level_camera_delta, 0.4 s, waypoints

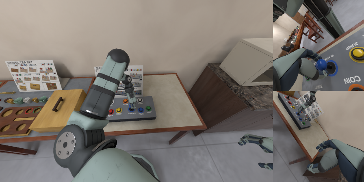R 407 385 43, 0 100 0, -24 0 97, 53, tips 13 6 105, 20 72 105, 5 72 105, -8 34 55. L -41 600 374, -1 100 0, -42 0 91, 38, tips 13 -14 105, 20 -64 106, 5 -64 105, -8 -36 47. Base. Head 36 49. Camera 1518, 0 76 65, 100 0 0

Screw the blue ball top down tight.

R501500499t500500500i500500500m500500500r500500500 L500499499500399500499t500500500i500500500m500500500r500502506 B500500500
